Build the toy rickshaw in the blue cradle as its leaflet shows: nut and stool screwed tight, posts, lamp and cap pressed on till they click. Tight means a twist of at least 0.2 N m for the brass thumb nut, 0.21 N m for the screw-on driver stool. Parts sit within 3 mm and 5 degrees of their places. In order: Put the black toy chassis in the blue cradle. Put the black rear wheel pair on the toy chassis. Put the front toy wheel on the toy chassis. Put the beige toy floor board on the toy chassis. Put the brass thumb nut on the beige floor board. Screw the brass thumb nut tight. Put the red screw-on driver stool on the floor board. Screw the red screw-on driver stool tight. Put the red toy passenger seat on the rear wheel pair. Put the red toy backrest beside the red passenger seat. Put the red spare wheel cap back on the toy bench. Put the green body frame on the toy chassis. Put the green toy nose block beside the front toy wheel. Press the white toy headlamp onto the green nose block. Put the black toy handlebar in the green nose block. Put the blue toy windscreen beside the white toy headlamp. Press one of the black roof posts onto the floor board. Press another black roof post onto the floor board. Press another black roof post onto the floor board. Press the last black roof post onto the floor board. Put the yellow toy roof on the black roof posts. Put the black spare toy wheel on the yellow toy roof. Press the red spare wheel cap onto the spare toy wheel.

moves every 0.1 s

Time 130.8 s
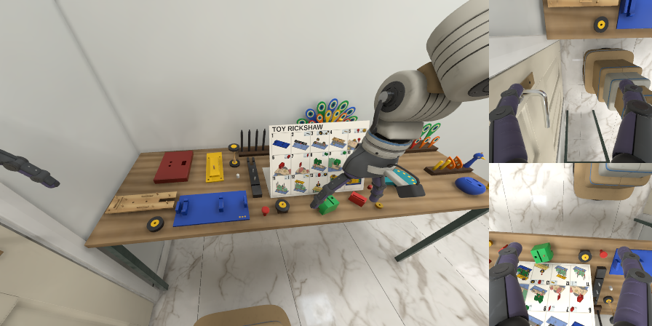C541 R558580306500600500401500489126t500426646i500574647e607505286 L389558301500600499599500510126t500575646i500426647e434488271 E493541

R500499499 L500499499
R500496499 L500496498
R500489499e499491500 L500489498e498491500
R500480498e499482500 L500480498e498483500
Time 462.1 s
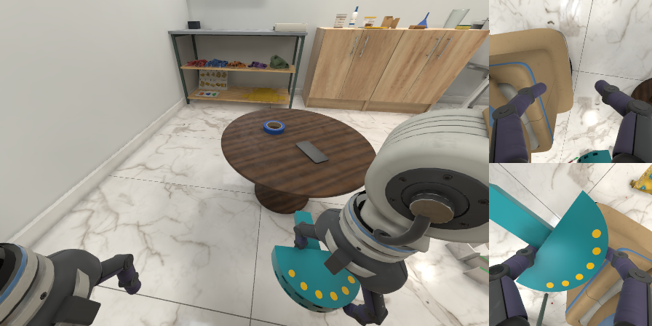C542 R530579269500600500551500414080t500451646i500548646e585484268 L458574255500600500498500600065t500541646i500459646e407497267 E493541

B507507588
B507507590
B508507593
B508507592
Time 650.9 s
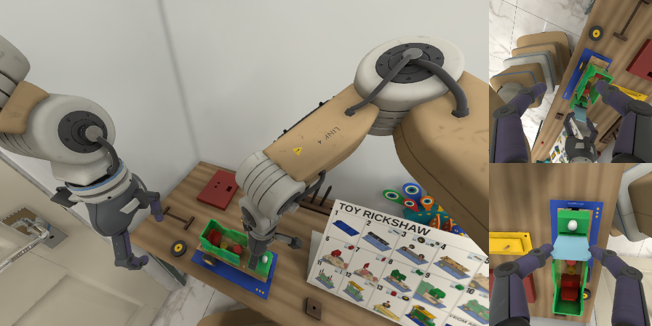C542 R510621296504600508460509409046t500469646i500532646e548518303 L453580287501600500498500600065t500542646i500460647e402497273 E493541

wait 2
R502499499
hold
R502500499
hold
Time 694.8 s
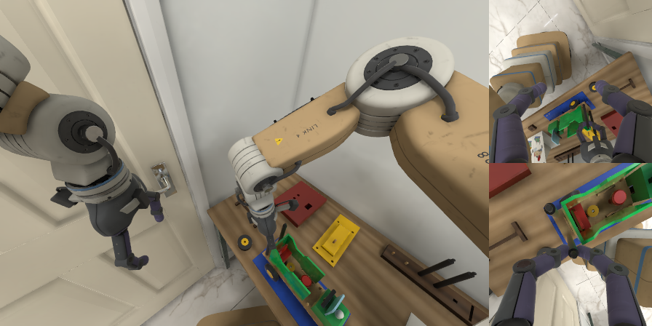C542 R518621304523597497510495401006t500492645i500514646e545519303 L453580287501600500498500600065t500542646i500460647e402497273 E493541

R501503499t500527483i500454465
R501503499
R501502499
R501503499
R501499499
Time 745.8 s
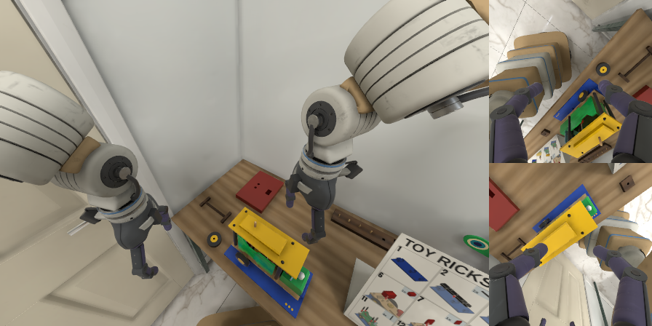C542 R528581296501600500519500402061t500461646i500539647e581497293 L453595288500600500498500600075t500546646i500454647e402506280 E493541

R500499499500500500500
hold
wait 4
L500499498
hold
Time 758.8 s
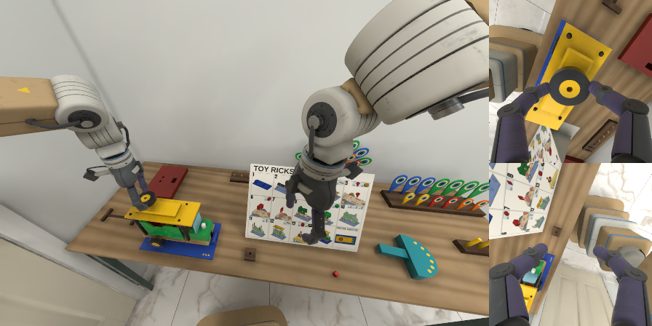C542 R528581296501600500519500402061t500461646i500539647e581497293 L423605328501600500464501593048t500531645i500467646e397516283 E493541

L500504498
L501504499
L501504499
L501504499
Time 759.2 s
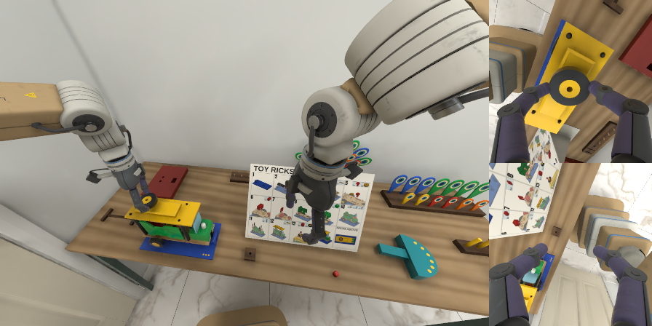C542 R528581296501600500519500402061t500461646i500539647e581497293 L423607328500600499464501593048t500531645i500467646e397518284 E493541

L500504498
L500504498
L500504498
L500504499
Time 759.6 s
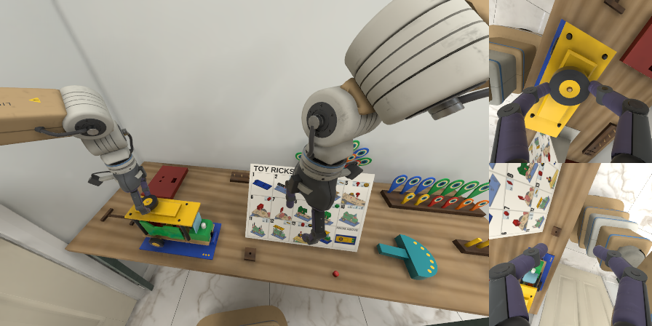C542 R528581296501600500519500402061t500461646i500539647e581497293 L423609328500600500464501593048t500531645i500467646e397519284 E493541

L501504499
L501504499
L501503498
L500501498
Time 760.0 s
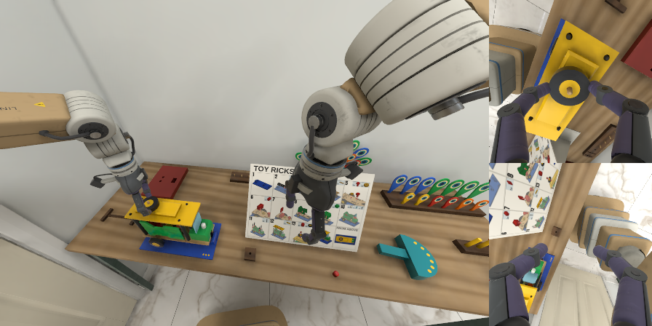C542 R528581296501600500519500402061t500461646i500539647e581497293 L423611328500600500464501593048t500531645i500467646e397520284 E493541

L500501499
hold
hold
L500499499
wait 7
R501500498t500501500i500499500 Lt500467487i500549477
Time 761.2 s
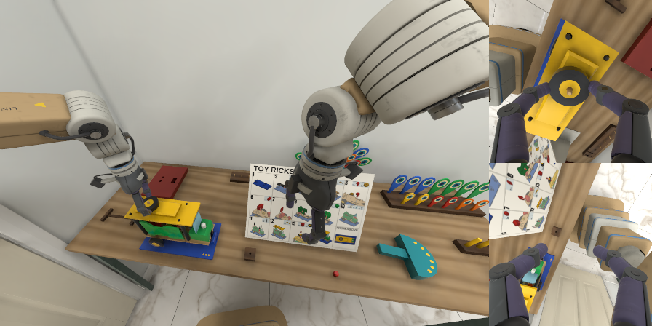C542 R528581296500600500519500402061t500461646i500539647e581497293 L423611328500600500464500593048t500531645i500467646e397520285 E493541

R506506498500502500500 Lt500483496i500526493
R512515497500504500500 Lt500501500i500500501
R521528497500506500500t500507499i500489499 Lt500502500i500498500
R529538497500508500500t500504500i500496500 L501500498t500504500i500496500
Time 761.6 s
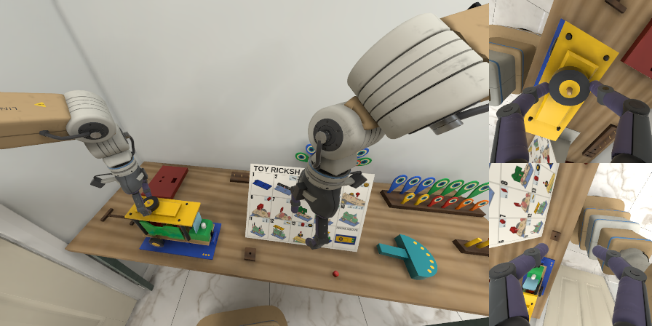C542 R533588295501600500514500401057t500463646i500536647e584501295 L423611328500600500464501593052t500534645i500465647e397520285 E493541

R534545496500510500500t500511498i500484497 L501496498t500512500i500489500
R537548495501511500500t500500501i500499500 L502489497t500515500i500487500
R537550495501511500500t500500501i500501501e526538509 L506481492500502500500t500510500i500492500
R537549495500511500500t500499501i500504501e527538504 L513475484500504500500t500503501
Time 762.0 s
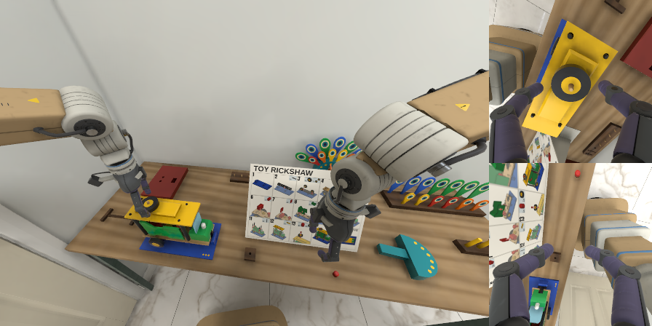C542 R547608294500600500500500400045t500468646i500529646e594515299 L424608327500600500465500594077t500547645i500454647e396518283 E493541

R537550495500512500500 L521472473500506500500
R537549495501512500500t500501500 L528472465500508500500
R537549496501511500500t500507498i500489498 L533473460499510500500e505475490
R537550496501511500500t500504500i500496500 L535473457499511500500e510472490
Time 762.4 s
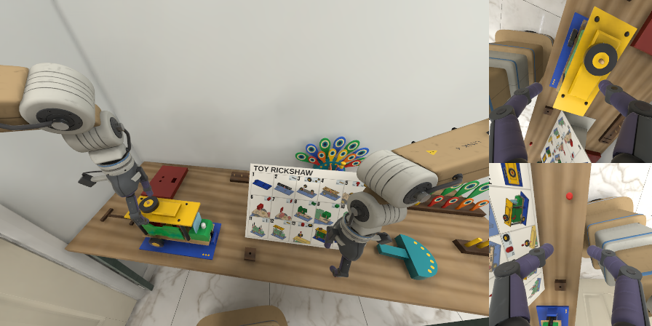C542 R562629292500600499483499401042t500470646i500529646e608533298 L434597315500600501475499597076t500547646i500454647e395510279 E493541

R536548496501511500500t500511498i500486497 L536473455499511500500e511474490
R533544496501510500500t500501501i500501501e531538474 L535474456499511499500
R526533498501508500500t500504499i500493499 L533475457498511499500
R518522498501505500500t500496501i500505502 L531476460498510500500
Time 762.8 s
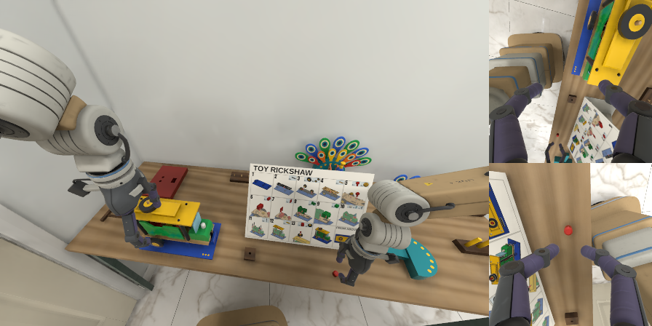C542 R575647290500600499470499405029t500476645i500522645e619547288 L447586297500600501490499600076t500546646i500454647e399500275 E493541

R508509499 L523482470499507500500
R501502499501501500500t500497501 L515488480499505500500
L507494489
hold
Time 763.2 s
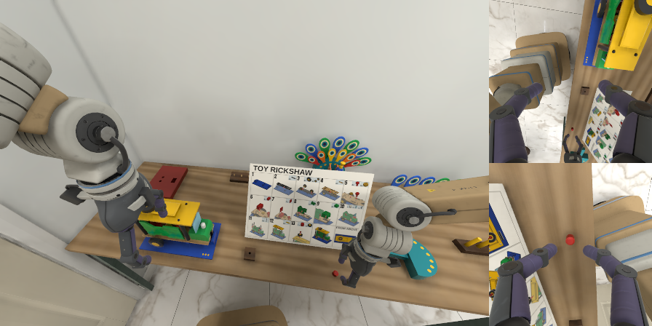C541 R577650290500600500468499405035t500474646i500525647e621549286 L454581289499600500498500600076t500546646i500454647e403496274 E493541

L500499498
hold
R500499499
hold
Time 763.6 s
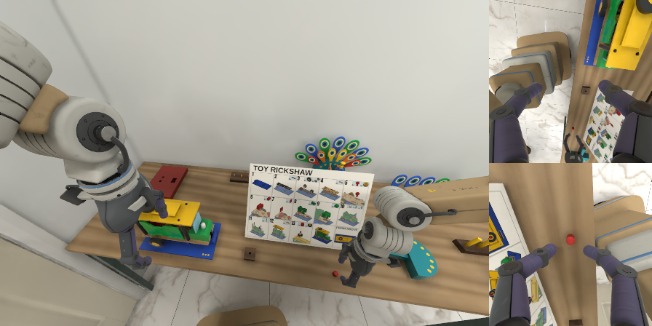C542 R577650290500600500468500405035t500474646i500525647e621549286 L454581288499600500498500600076t500546646i500454647e403496274 E493541

L498499498
hold
hold
hold
R498503500 L499499499
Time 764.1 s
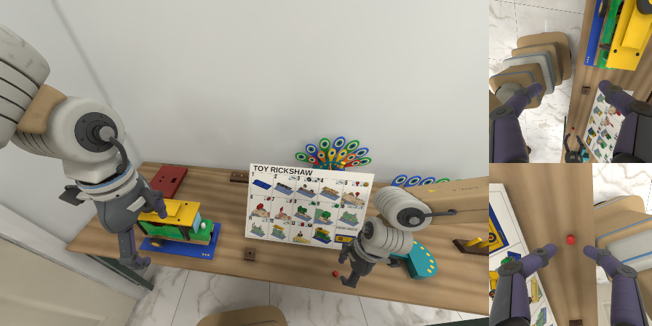C542 R577650290500600500468500405035t500474646i500525647e621549286 L454581288500600500498500600076t500546646i500454647e403496273 E493541

R497509500
R496515499500500499500
R497518499
R498517499
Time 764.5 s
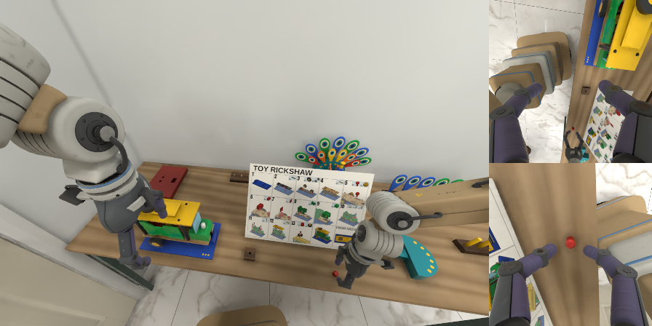C542 R576656291500600499468500405035t500474646i500525647e619553288 L454581288500600500498500600076t500546646i500454647e403496273 E493541

R499513499501500500500
R499509499e501510497
R499506499e502509496
Re501506497
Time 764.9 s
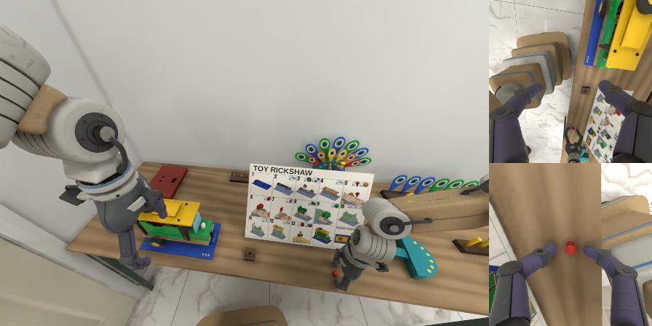C542 R576661291500600500468500405035t500474646i500525647e618557287 L454581288500600500498500600076t500546646i500454647e403496273 E493541

hold
Ri500501500
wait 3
R500499498
hold
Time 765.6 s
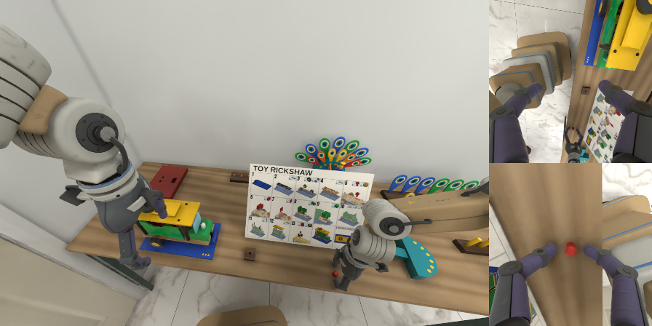C542 R576661291500600500468500405035t500474646i500525646e619557287 L454581288500600500498500600076t500546646i500454647e403496273 E493541

hold
hold
Rt500505500i500496500
hold
Rt500505500
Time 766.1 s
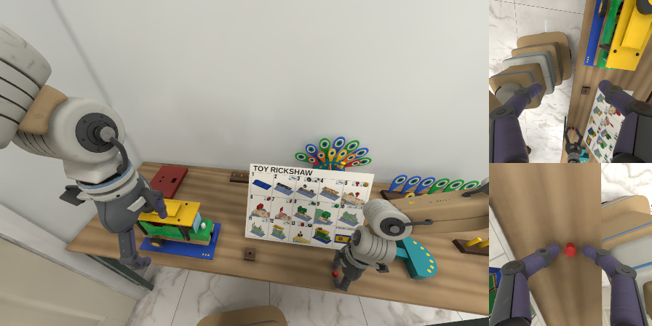C542 R576661290500600500468500405028t500478646i500522646e619557287 L454581288500600500498500600076t500546646i500454647e403496274 E493541

Rt500505500i500496500
Rt500505500i500496500
Rt500505500i500496500
Rt500505500i500496500
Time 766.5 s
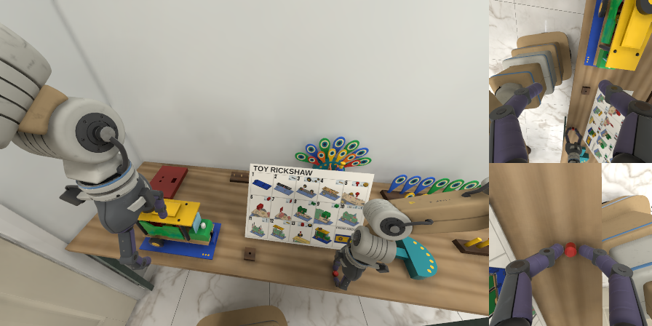C542 R576661291500600500468500405019t500483646i500518646e619557287 L454581288500600500498500600076t500546646i500454647e403496273 E493541

Rt500505500i500496500
Rt500505500i500496500
Rt500505500i500496500
Rt500502499i500498499
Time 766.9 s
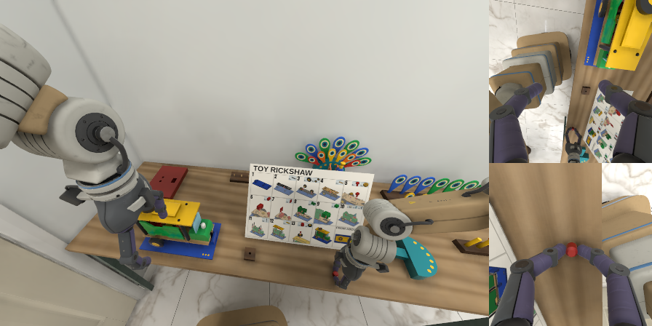C542 R576661291500600500468501405013t500487647i500516647e619557287 L454581288500600500498500600076t500546646i500454647e403496273 E493541

Rt500505497i500493497
Rt500508496i500488495
Ri500488495
hold
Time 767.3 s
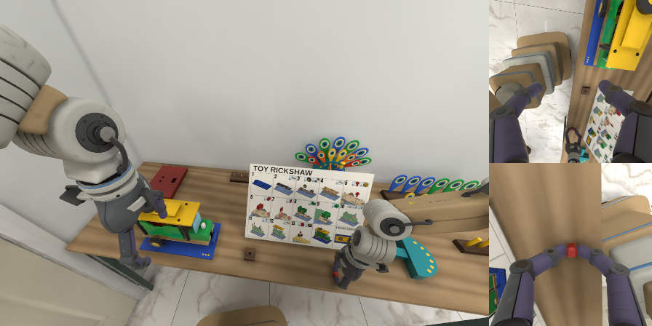C542 R576661290500600500468500405010t500488645i500515646e619557287 L454581288500600500498500600076t500546646i500454647e403496273 E493541

R499496500t500508497
R499491500
R497483500500499500500
R492474501500498500500
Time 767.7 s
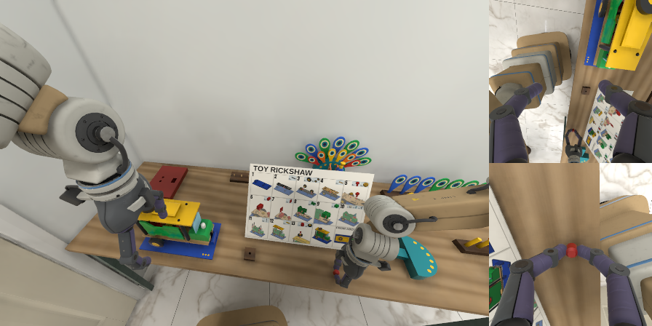C542 R575657291500600500469500405010t500488645i500515646e619556287 L454581288499600500498500600076t500546646i500454647e403496273 E493541

R482467504500495500500
R470462507500492500500
R461458510500489499500e464474533
R455456511500487499500
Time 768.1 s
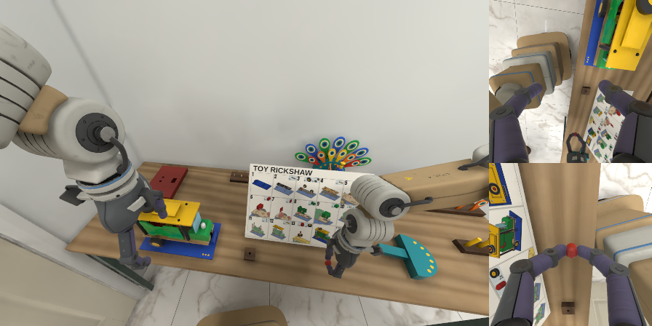C542 R563641294500600501480501402010t500488645i500515646e612548295 L454581288499600500498500600076t500546646i500454647e403496273 E493541

R453456511499486499500e453463530 Le500501501
R453457511499487500500e454459523
R455458511499487500500e457461515
R455457511500487500500e457458508
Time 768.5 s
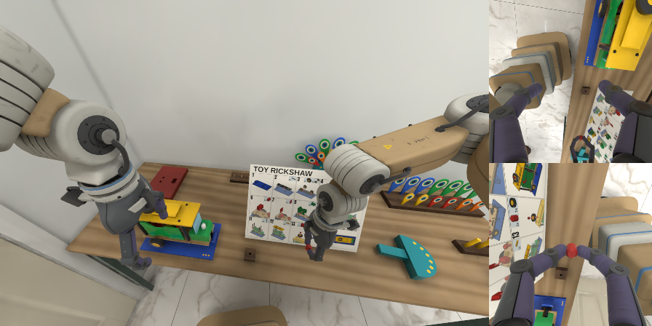C542 R545625300500600500499500400010t500488645i500515646e593533305 L454582288499600500498500600076t500546646i500454647e404496274 E493541

R455457511500487500500e460460503
R454455512500487500500e461462499
R454457511499487500500e462468496
R455458511499487500500e464473494
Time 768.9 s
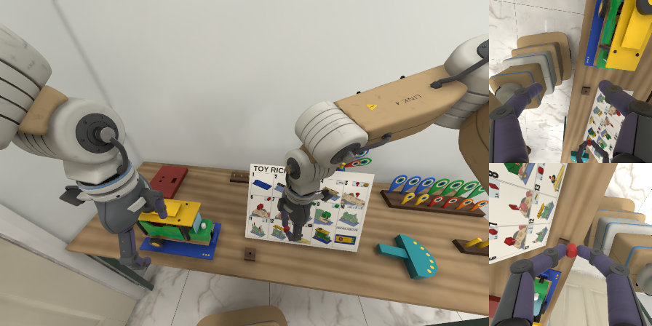C542 R526607305501600500517500402010t500488645i500515646e577517305 L454582288499600500498500600076t500546646i500454647e404496273 E493541

R457459511500487501500e465471489
R458459510500487501500e464469485 L500499499
R466466508500490501500e469476486
R475475506500493500500
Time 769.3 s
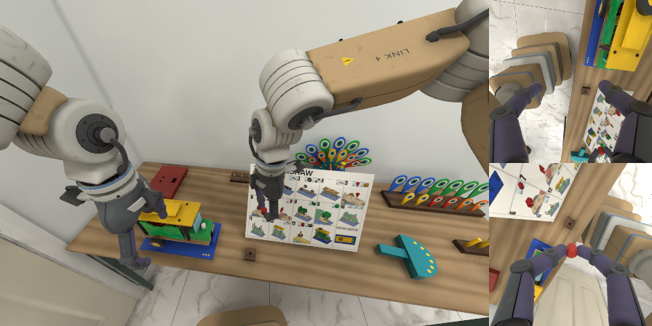C542 R511592310500600500533500406010t500488645i500515646e563505300 L454582288500600500498500600076t500546646i500454647e404496274 E493541

R485485504500495500500
hold
hold
hold
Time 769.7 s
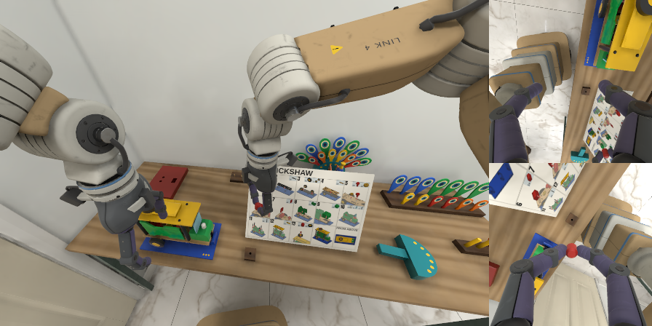C542 R508590311501600500536499407010t500488645i500515646e559503298 L454582288500600500498500600076t500546646i500454647e404496274 E493541

hold
hold
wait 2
R502499499
hold
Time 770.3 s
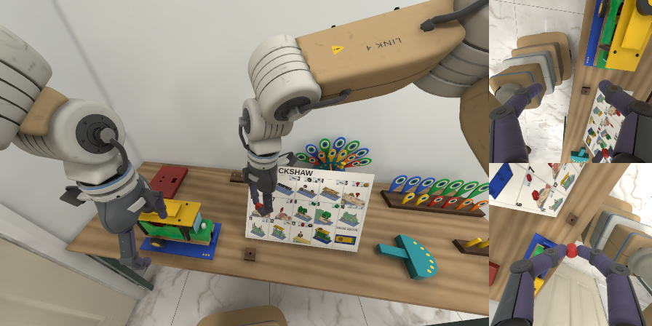C542 R508590311500600500536499407010t500488645i500515646e559503299 L454582288500600500498500600076t500546646i500454647e404496274 E493541

hold
hold
B502501503
B507505513
B513511528
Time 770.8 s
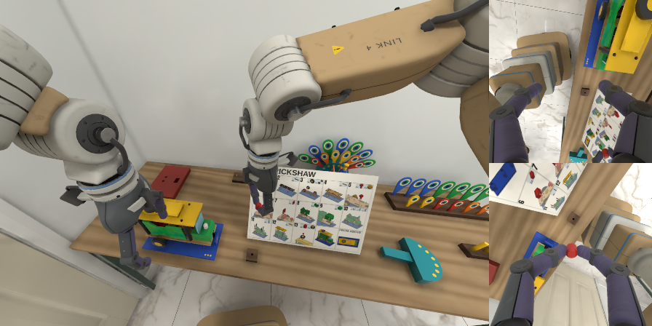C541 R508590311500600500536500407010t500488645i500515646e560503298 L454582288499600500498500600076t500546646i500454647e404496275 E493541

B520517542
B527523555
R497499499 B532528566
B534530572
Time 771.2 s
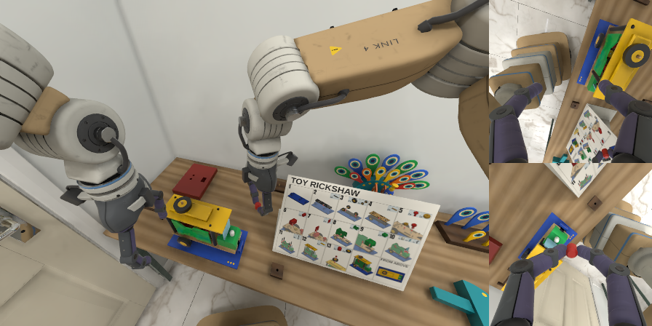C542 R508590311500600499536499407010t500488645i500515646e562503295 L454582288500600500498500600076t500546646i500454647e406496274 E493541

B536532576
B537533578
B536532575
B533530570
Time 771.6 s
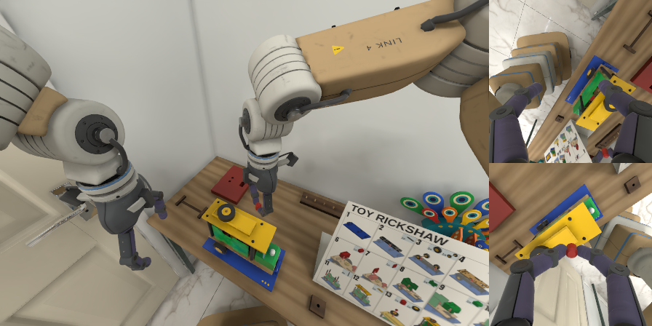C542 R508590310501600500536499407010t500488645i500515646e563503295 L454582288500600500498500600076t500546646i500454647e407496274 E493541

B529525560
B524520548
B517514535
B509508520
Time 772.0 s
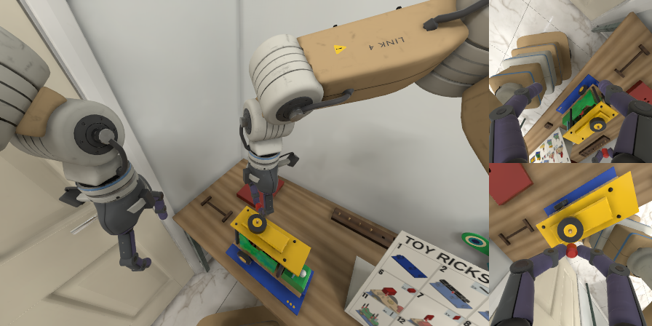C542 R509590310501600500536499407010t500488645i500515646e561503297 L455582288500600500498500600076t500546646i500454647e405496273 E493541

hold
hold
hold
hold
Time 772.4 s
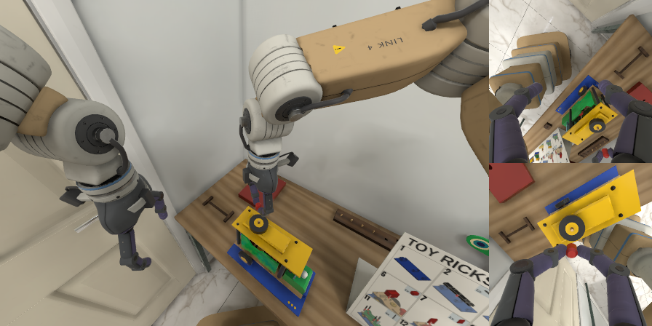C541 R508590310500600500536500407010t500488645i500515646e559503299 L454582288500600500498500600076t500546646i500454647e403496274 E493541

hold
L500499499
hold
hold
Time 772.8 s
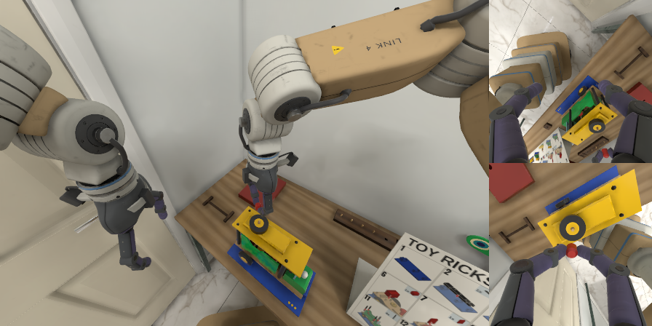C542 R508590310501600500536499407010t500488645i500515646e559503299 L454582288500600500498500600076t500546646i500454647e404496274 E493541

hold
hold
R502505498
R504513497
R506522497
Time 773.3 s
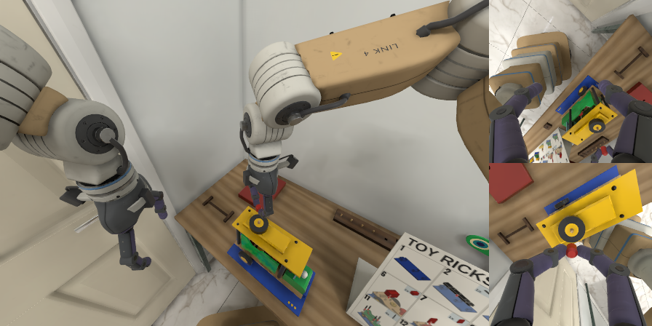C542 R509592310501600500536499407010t500488645i500515646e560505300 L454582288500600500498500600076t500546646i500454647e404496274 E493541

R507526497
R505522497
R503514498501501501500
R501506498
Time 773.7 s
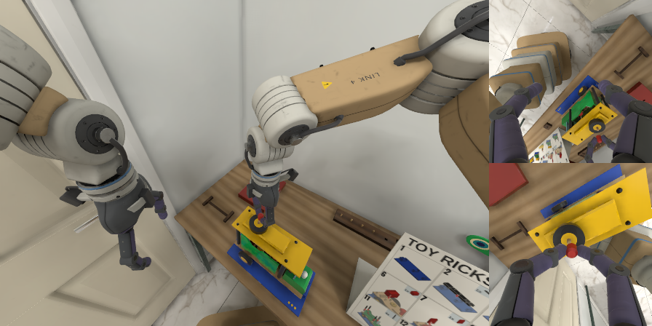C542 R511602310500600500535500407010t500488645i500515646e560510302 L454582288500600500498500600076t500546646i500454647e404496273 E493541

hold
hold
hold
R501500500
R500502500499500500500
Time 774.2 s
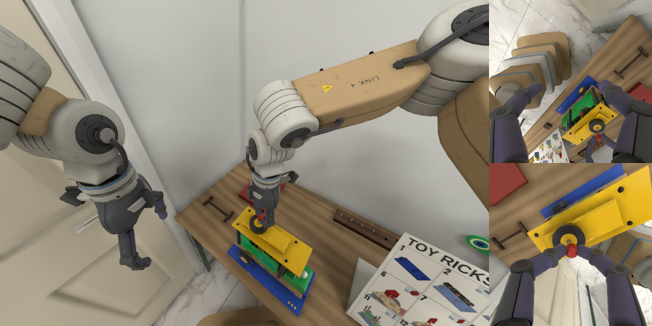C542 R511602310500600500535500406010t500488645i500515646e561511303 L454582288500600500498500600076t500546646i500454647e404496274 E493541

R500504500
R499505501
R499504501500500499500
R500503500
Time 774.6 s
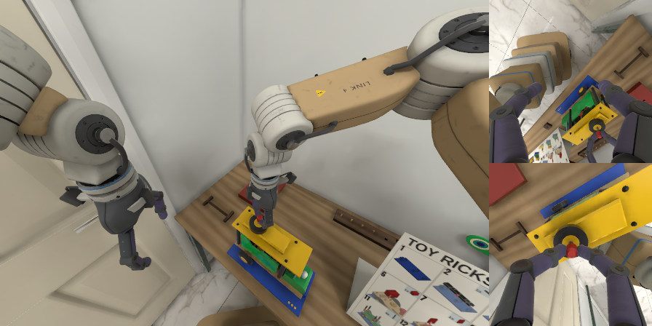C542 R510604310500600499535499406010t500488645i500515646e559512303 L454582288500600500498500600076t500546646i500454647e404496273 E493541

hold
R501500499
hold
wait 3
R500500499
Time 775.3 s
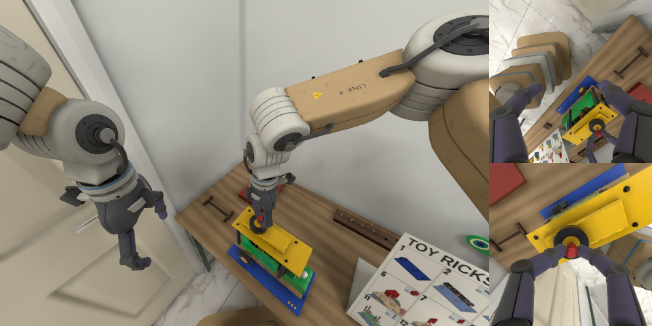C542 R510605310501600499535499406010t500488645i500515646e559513304 L454582288500600500498500600076t500546646i500454647e404496274 E493541

hold
R501501499
hold
R501501499
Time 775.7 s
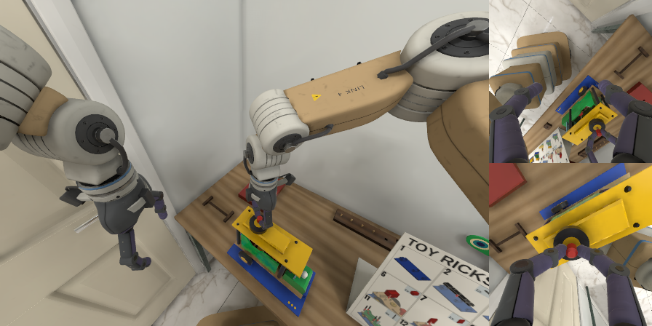C542 R510606310501600499535499406010t500488645i500515646e559513304 L454582288500600500498500600076t500546646i500454647e404496274 E493541

hold
R500501499
R500501498
R501501498
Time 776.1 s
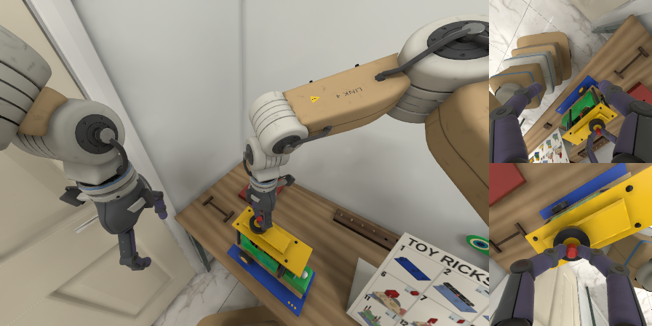C542 R510607310501600499535499406010t500488645i500515646e559514304 L454582288500600500498500600076t500546646i500454647e404496274 E493541

R501502499
R501503499
hold
R501501499
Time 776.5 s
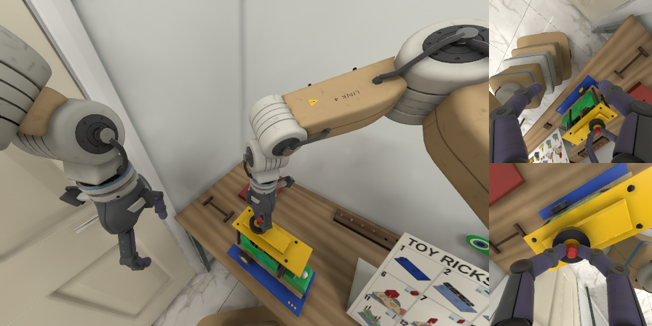C542 R510608310501600499535499406010t500488645i500515646e559514304 L454582288500600500498500600076t500546646i500454647e404496273 E493541

hold
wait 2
Rt500504499i500494498
Rt500499500i500499500
Rt500498500i500502500
